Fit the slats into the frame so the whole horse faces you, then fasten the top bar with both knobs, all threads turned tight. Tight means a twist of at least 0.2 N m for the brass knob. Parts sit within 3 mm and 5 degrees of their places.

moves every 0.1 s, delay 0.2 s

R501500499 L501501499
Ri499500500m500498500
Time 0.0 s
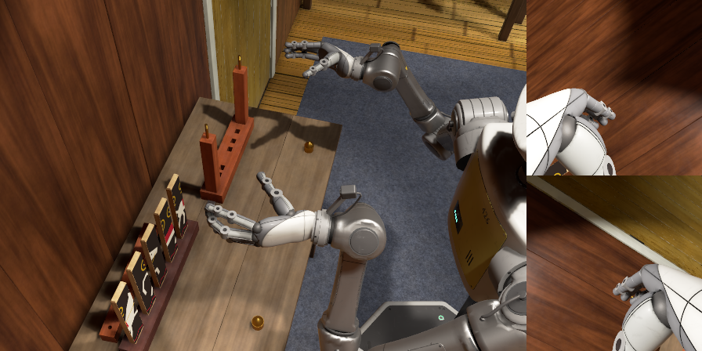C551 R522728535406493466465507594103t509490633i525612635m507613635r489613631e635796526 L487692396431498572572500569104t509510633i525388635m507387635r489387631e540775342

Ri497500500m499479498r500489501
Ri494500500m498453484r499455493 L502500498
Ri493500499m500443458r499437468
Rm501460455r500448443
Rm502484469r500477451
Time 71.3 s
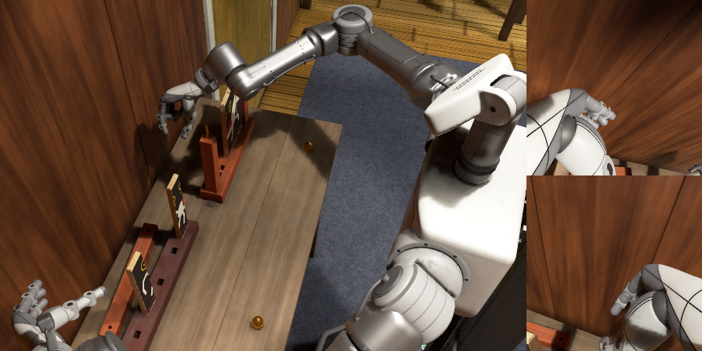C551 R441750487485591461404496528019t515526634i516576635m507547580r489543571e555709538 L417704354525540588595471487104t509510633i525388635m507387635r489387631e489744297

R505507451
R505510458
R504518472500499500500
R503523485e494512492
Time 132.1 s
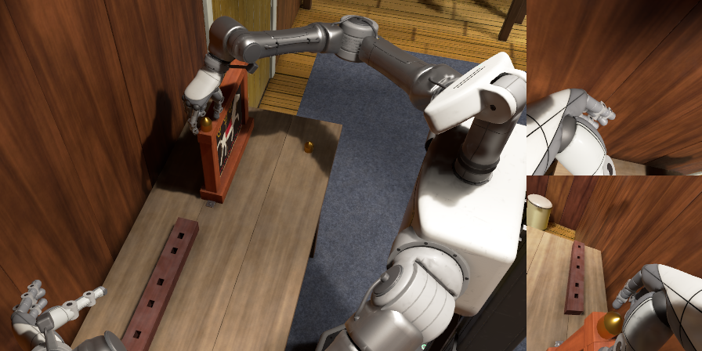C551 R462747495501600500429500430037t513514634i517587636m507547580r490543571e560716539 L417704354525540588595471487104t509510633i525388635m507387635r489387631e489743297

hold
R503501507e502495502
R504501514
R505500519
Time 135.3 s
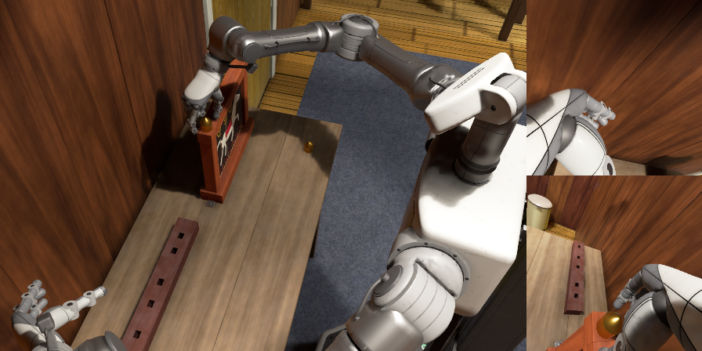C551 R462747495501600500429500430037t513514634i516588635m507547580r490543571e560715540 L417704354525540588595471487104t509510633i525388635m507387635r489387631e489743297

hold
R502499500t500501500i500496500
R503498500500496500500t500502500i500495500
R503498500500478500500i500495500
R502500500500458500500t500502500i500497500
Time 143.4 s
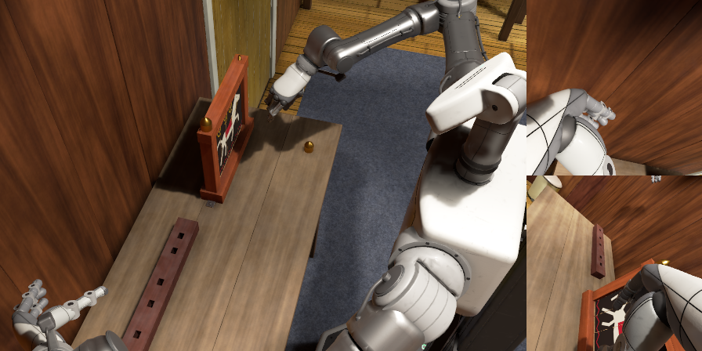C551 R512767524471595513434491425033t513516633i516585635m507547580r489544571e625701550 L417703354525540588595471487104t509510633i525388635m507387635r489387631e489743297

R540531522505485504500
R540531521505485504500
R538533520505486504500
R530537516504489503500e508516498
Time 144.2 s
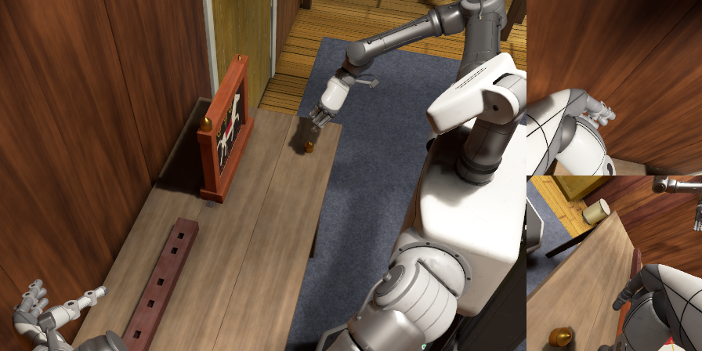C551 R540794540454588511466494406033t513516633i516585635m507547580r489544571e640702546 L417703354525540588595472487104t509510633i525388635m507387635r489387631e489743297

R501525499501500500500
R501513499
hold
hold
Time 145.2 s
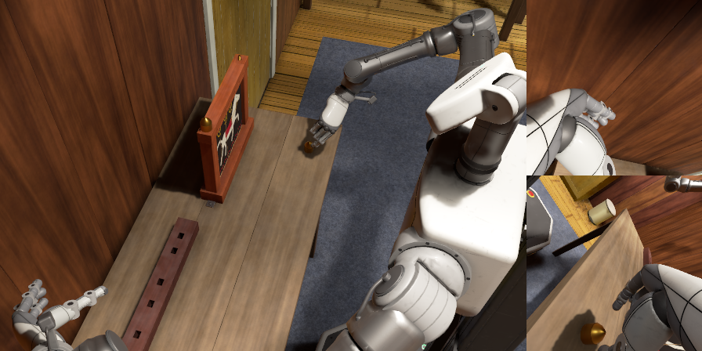C551 R541809541454588511468495406033t513516633i516585635m507547580r489544571e639716545 L417704354525540588595471487104t509510633i525388635m507387635r489387631e489743297

hold
R498507501
R495515502500501500500e491511501
R492520502
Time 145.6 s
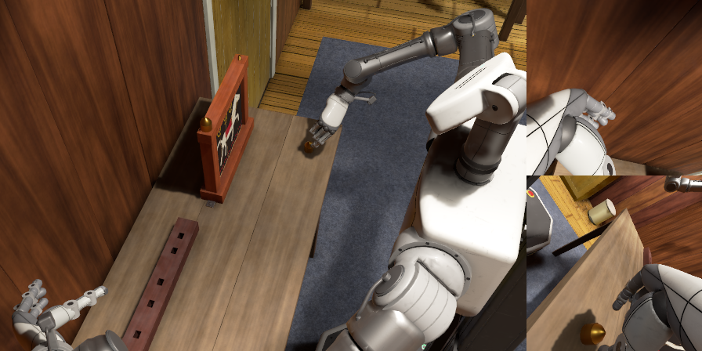C551 R541810541454588511468495406033t513516633i516585635m507547580r489544571e639716545 L417703354525540588595471487104t509510633i525388635m507387635r489387631e489743297

R491520502
R492519502
R493515502
R496509501
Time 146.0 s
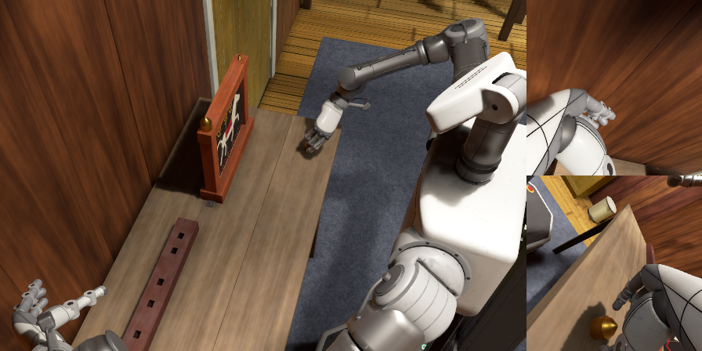C551 R537818542454588511467494406033t513516633i516585635m507547580r489544571e636723545 L417704354525540588595471487104t509510633i525388635m507387635r489387631e489743297

R499503500
hold
Ri500498500
Rt501504501i500495500
hold
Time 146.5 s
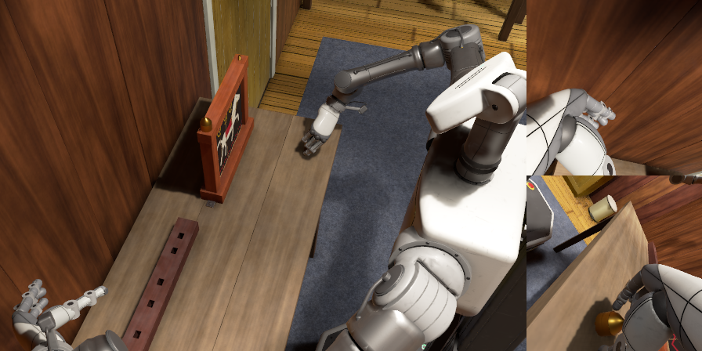C551 R536821542454588511467495406033t513516633i516585635m507547580r489544571e634727545 L417703354525540588595471487104t509510633i525388635m507387635r489387631e489743297

Ri500495500
Rt501503500i500495500
Rt501504500
Rt501504500i500495500
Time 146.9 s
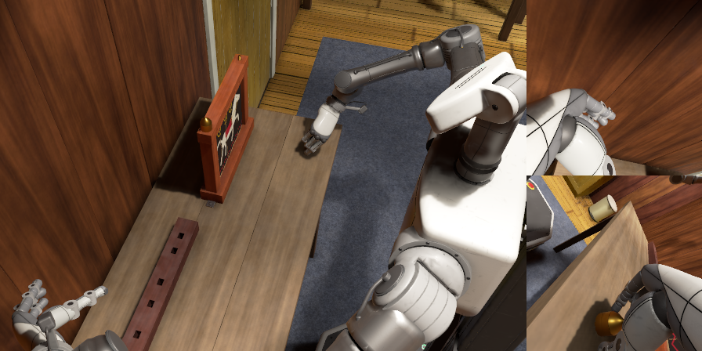C551 R536821542454588511467495406027t514520634i516579635m507547580r489544571e634727545 L417703354525540588595471487104t509510633i525388635m507387635r489387631e489743297

Rt501504500i500495500
Rt501505500i500495500
Rt501505500i500495500
Rt501505500i499500500
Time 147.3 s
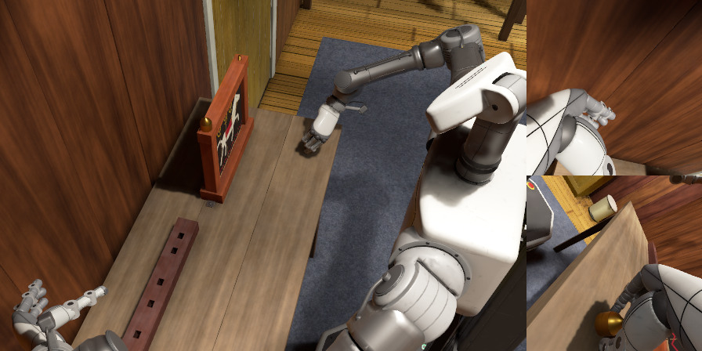C551 R536821542454588511467495406019t514525634i517574635m507547580r489544571e634727545 L417703354525540588595471487104t509510633i525388635m507387635r489387631e489743297

Rt501505500i500501500
Rt501506498i501492498r500500499
Rt501510497i502485496m500500496r500500497
Rt500509497
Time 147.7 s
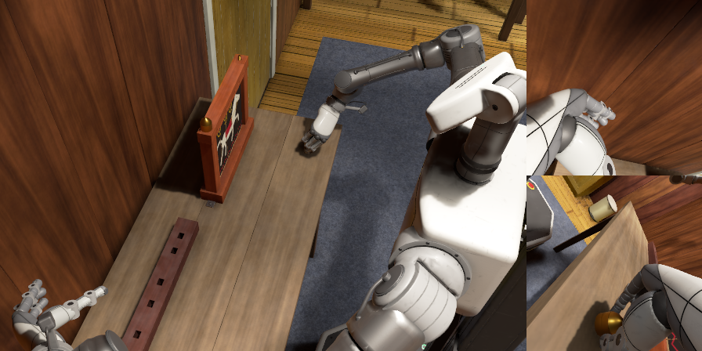C551 R536821542454588511467495406014t515529634i516573636m507547580r489544571e634727545 L417703354525540588595471487104t509510633i525388635m507387635r489387631e489743297

Rt500511498r500500497
Rt501512497m500500497r500500497
Rt501513497m500500497r500500497
Rt501513497i502487497m500500497r500501497
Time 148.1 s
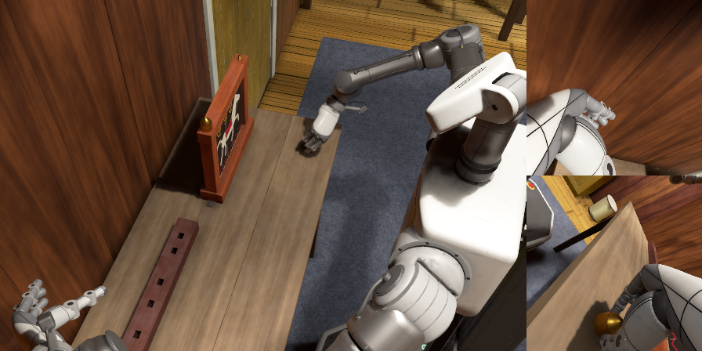C551 R536821542454588511467495406013t515529634i517570635m507547576r489544568e634727545 L417703354525540588595471487104t509510633i525388635m507387635r489387631e489743297

R501499500t501514496m500500497r500501497
R501490500t501514496i502486496m500500497r500501497
R500480499t501515496m500500497r500501497
R499469500t501515496i502485495m500500497
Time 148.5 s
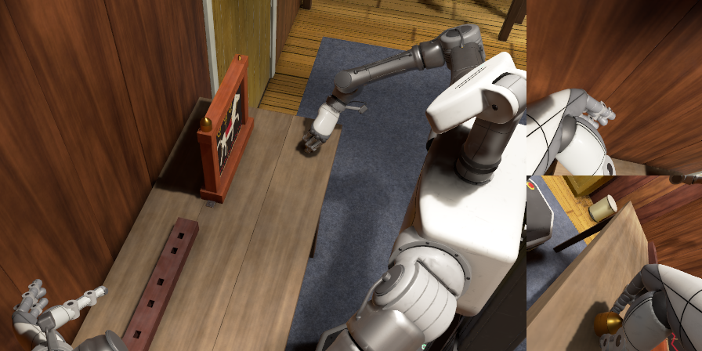C551 R536820542454588511467495406013t515529634i517570635m507547572r489545564e634727545 L417703354525540588595471487104t509510633i525388635m507387635r489387631e489743297

R498462501500501500500t501517496i502483495m500501498r500501498e502468506
R495459502500502500500t501519495i502481494m500501498r500501499e500465506
R491459503500503500500t502522493i503479492
R486457505500505500500t502524492i504476491
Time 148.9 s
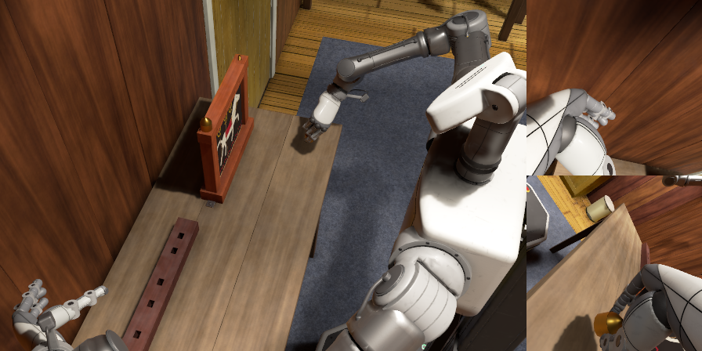C551 R535806543454588512466495406013t515529634i517570635m507548568r489546561e635718546 L417703354525540588595472487104t509510633i525388635m507387635r489387631e489743297

R481456508500507500500t502525492
R475455510500509500500t502525492
R470456512500511501500t502525492
R467458513500512501500t502525492
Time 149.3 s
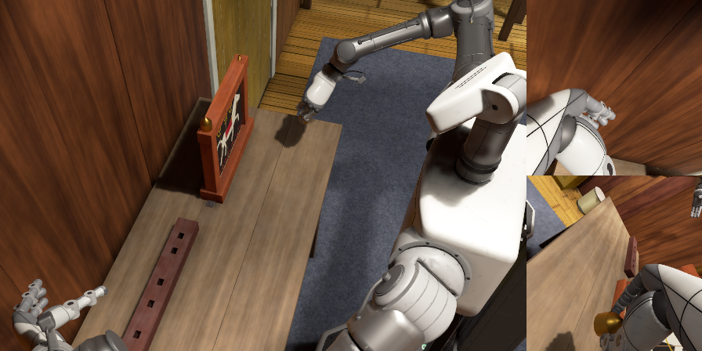C551 R528788546456588516458496409013t515530634i516569635m507548567r489546560e634705548 L417703354525540588595471487104t509510633i525388635m507387635r489387631e489743297

R466459513500512500500t502525492
R465459513500512501500t502525492e482490504
R465459514500513501500t502525492
R466459514500513501500t502525492
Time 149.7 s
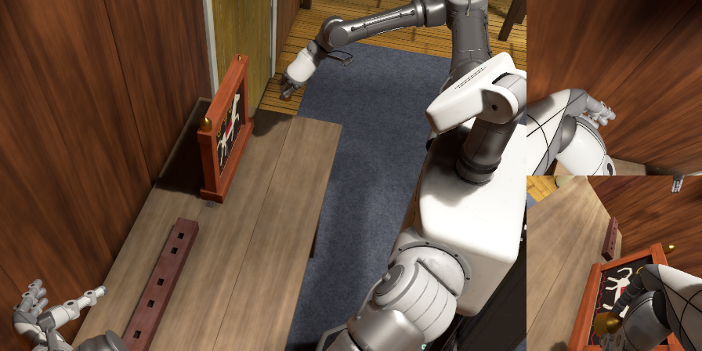C551 R514770552460589523443495418013t515530634i516569635m507548567r489546560e629699549 L417703354525540588595471487104t509510633i525388635m507387635r489387631e489743297

R466459513500513500500t502525492
R466459514500513501500t502525492
R466460513501512501500t501525492
R467462513501512501500t501525492
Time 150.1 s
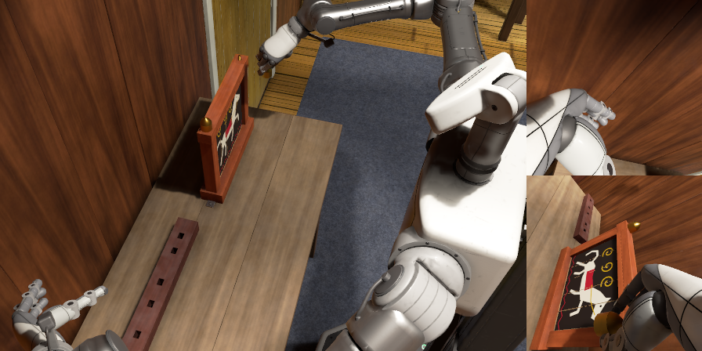C551 R499753558464589530429495430013t515530634i516569635m507548567r489546560e620697551 L417703354525540588595472487104t509510633i525388635m507387635r489387631e489743297

R470466512501511501500t501525492
R477478509500509501500t501525492
R483490506500506500500t501525492
R491501504501504500500t501525492
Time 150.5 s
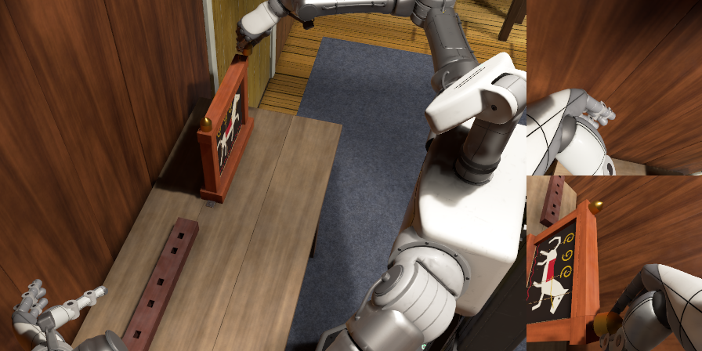C551 R485738564469588536418495442013t515530634i516569635m507548567r489546560e609699552 L417704354525540588595471487104t509510633i525388635m507387635r489387631e489743297

R496506502t501525492
R499509500500501501500t501525492
R500509500t501525492
R501509500t501525492
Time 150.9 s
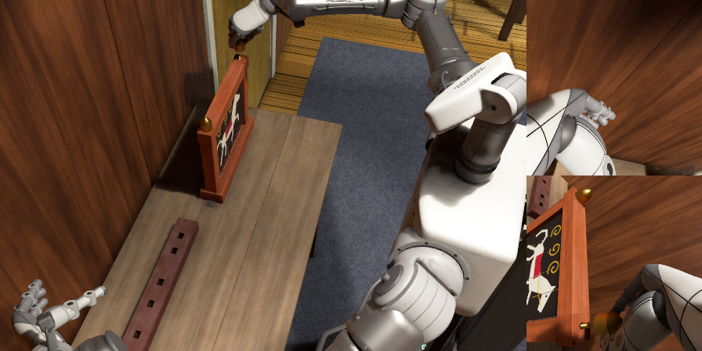C551 R481738565471588537416495447013t515530634i516569635m507548567r489546560e603700552 L417704354525540588595471487104t509510633i525388635m507387635r489387631e489743297

R501509500t501525492
R501506499t501525492
Rt501525492
Rt501525492
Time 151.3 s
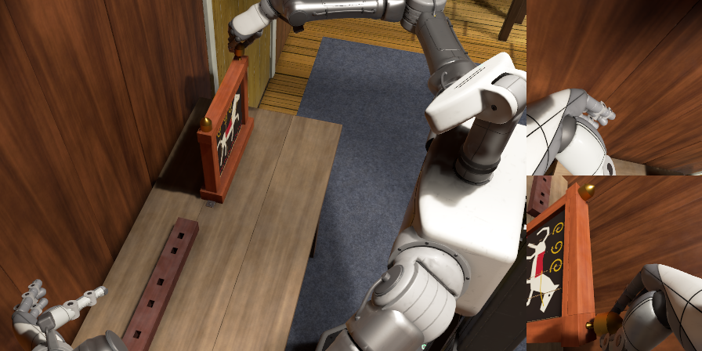C551 R481742565471588537415495447013t515530634i516569635m507548567r489546560e603702552 L417704354525540588595471487104t509510633i525388635m507387635r489387631e489743297

Rt501525492
Rt501525492
Rt501525492
R501501500t501525492
R501503500t501525492
R501504500t501525492
R501505500t501525492
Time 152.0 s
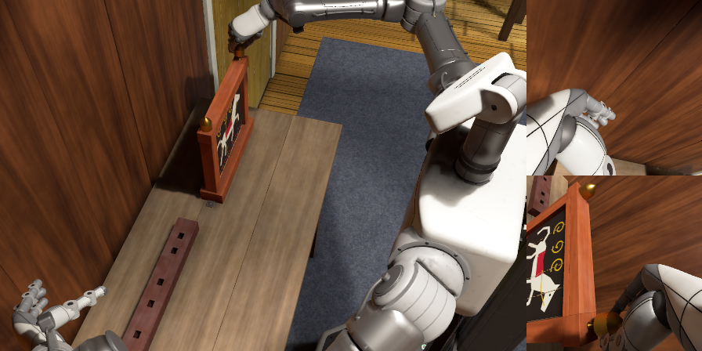C551 R481742566471588537415495447013t515530634i516569635m507548567r489546560e603703552 L417703354525540588595471487104t509510633i525388635m507387635r489387631e489743297

R502505500t501525492
R502505500t501525492
R501506499t500525492
R501507499t500525492
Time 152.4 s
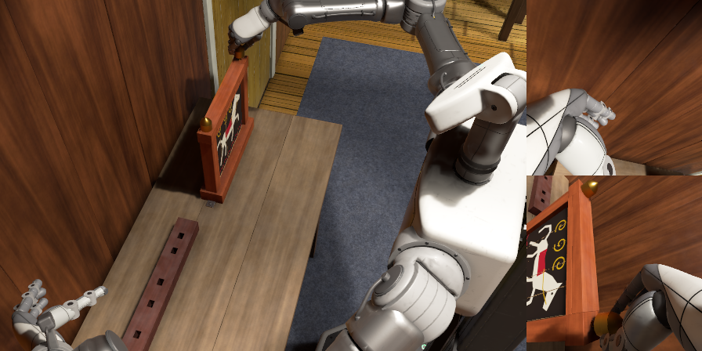C551 R481744566471588537415494447013t515530634i516569635m507548567r489546560e603704552 L417703354525540588595471487104t509510633i525388635m507387635r489387631e489743297

R501507500t500525492
R501506500t500525492
R502505500t500524492
Rt500524492
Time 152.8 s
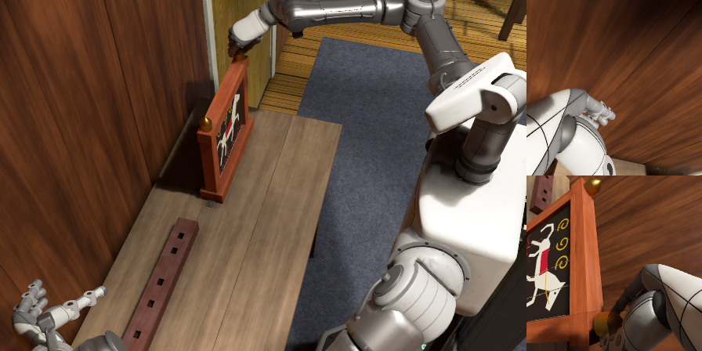C551 R481746566471588537415495447012t515530634i516569635m507548567r489546560e603705552 L417704354525540588595471487104t509510633i525388635m507387635r489387631e489743297

Rt500524492
Rt500524492
Rt500524492
Rt500512497i502488497
Rt500499500i500499500
R501502500i500501500
hold
R501502501499500499500t500499500
R501502501496500497500i500501500e491496500
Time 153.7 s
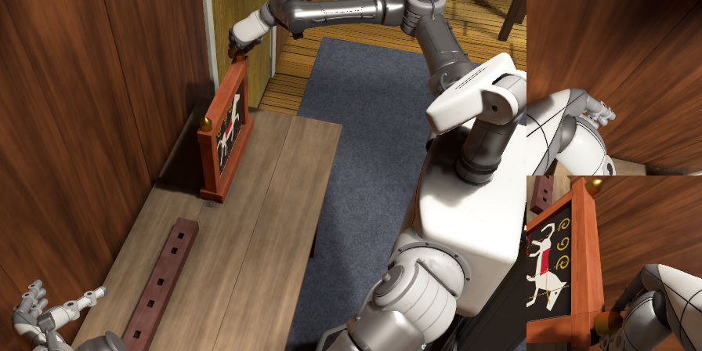C551 R481747565471588537415495447015t515528634i516572635m507548567r489546560e603705552 L417704354525540588595471487104t509510633i525388635m507387635r489387631e489744297

R500501501493500494500t499495500i500504500m500500501
R500500502490500492500t499493500i500509500m500499506r500498505
R500499501487500490500t498490500i500512500m500498508r500499506
R500498501486500489500t498490500i500511500m500498508r500499506
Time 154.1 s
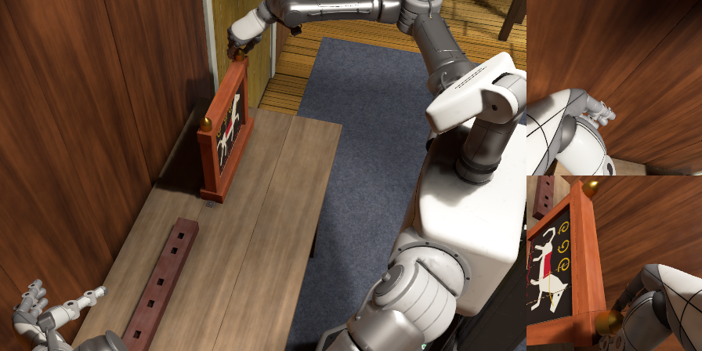C551 R481747566477592531415496447019t514525634i516575635m507548568r489546561e600704552 L417703354525540588595472487104t509510633i525388635m507387635r489387631e489743297

R500498501486499489500m500500506r500499506
R499499501486499490500m500501504
R499500500488500491500m500501503
R500500500492500493500r500500501
